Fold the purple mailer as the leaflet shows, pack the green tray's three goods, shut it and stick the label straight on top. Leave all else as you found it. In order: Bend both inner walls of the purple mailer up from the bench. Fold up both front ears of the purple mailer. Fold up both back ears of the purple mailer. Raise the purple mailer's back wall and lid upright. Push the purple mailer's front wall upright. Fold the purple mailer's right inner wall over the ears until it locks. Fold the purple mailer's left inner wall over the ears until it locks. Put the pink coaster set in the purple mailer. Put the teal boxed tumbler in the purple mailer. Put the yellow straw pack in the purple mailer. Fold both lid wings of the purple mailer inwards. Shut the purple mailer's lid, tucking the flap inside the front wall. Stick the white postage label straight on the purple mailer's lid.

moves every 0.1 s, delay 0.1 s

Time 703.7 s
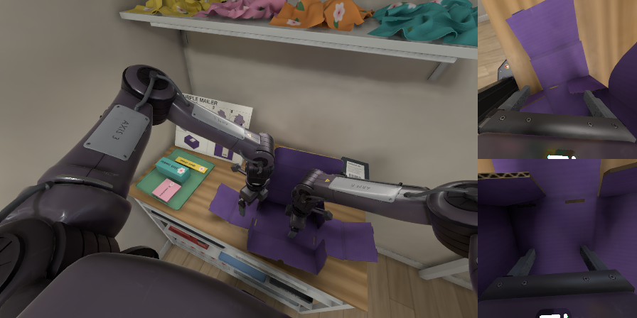C547 R559681329500600500469500405089e591563283 L517657340498600498568503573109e459545339

R479462482506500514500
R474470477505500515497e532487477
R468483472504500515500e525497479
R462493469504500514500e520506481
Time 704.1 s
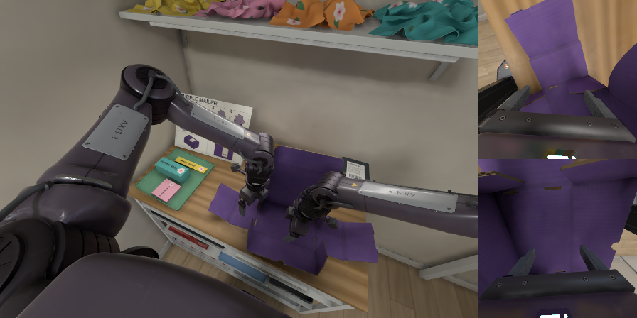C547 R549668320481598507469501405089e605556274 L517657339498600498568503573109e458545339

R460499467504500514500e517514482
R463502470504500514500e514517483
R475514480503500510500
R489524492501500504497
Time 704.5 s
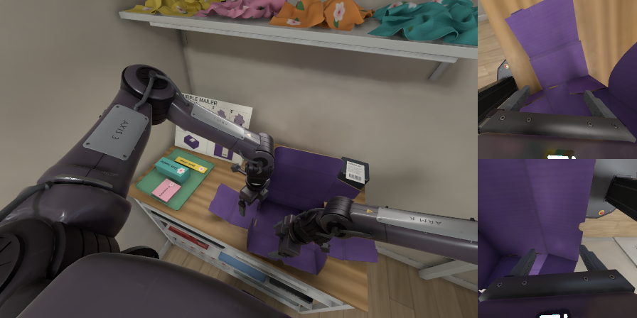C547 R532667307461591513469500405086e613561266 L517657339498600498568503573109e458545339

R498522503500500501500
R502511510500500501491
R504494511
R504479513500500500492
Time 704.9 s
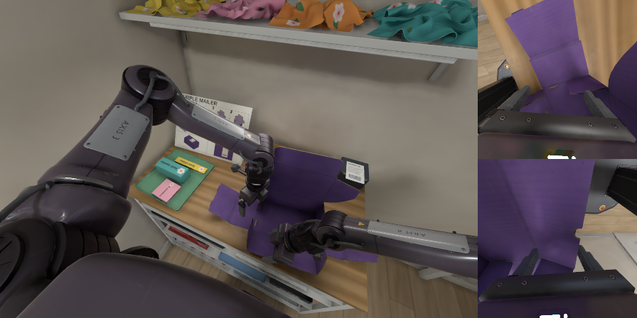C547 R530675306457589514469500405074e612568266 L517658339498600498568503573110e459545339

R505475515
R506477519e500482504
R507480522
R508484525
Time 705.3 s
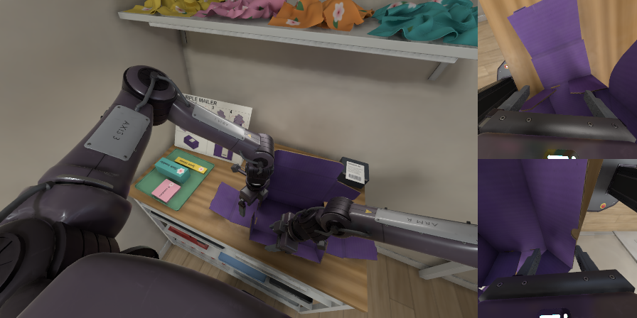C547 R532665312457589514469500405067e612561266 L517658340498600498568503573110e458545338

R509489528
R509493528501500500497
R506497518
R502500507
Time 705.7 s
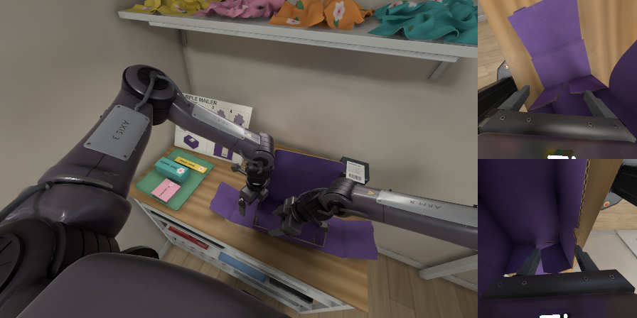C547 R535660323456589513470499405067e610558268 L517658340498600498568503573110e458545338

hold
R500500501
hold
hold
R501500503
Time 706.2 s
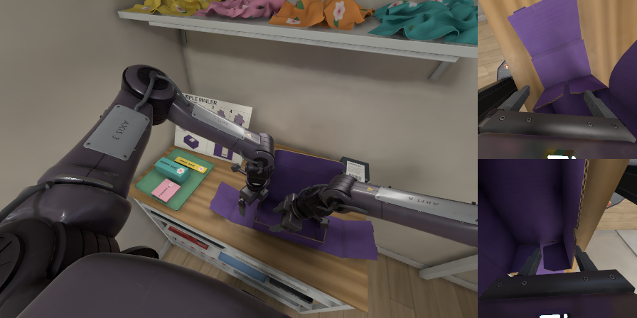C547 R536660324456589514469500405064e610558268 L517658339498600498568503573110e458545338

R502500505
R502500506
R502501506 L496508497496499503475
L500508498496495503500
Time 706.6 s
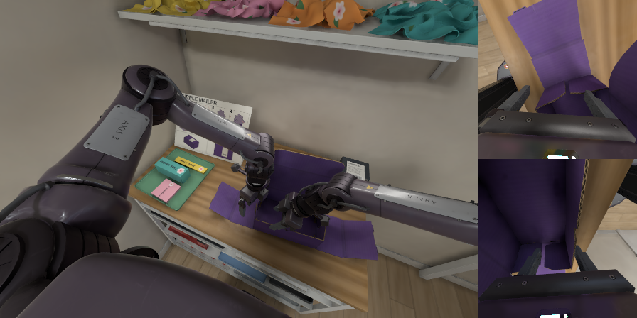C547 R536660326456589514470500405064e610558269 L517658339498600498568503573110e458545338

L503508499495491504463
R500500501 L504508502495489504500
L505508502495488504460
L502508501494488504461
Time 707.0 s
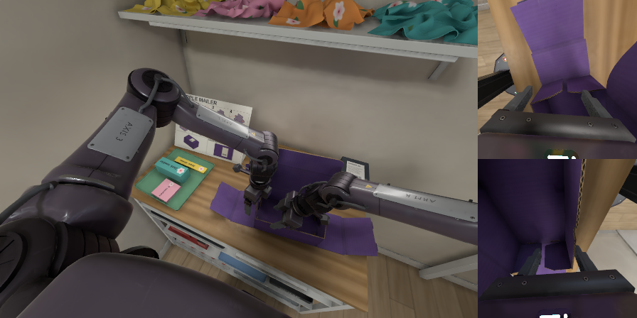C547 R536660327456589514470500405064e609558269 L521657341498600496556505583085e461547338

L500508498494488503500
L499508497494488503500
L499508497495490503500
L499509498498493502500
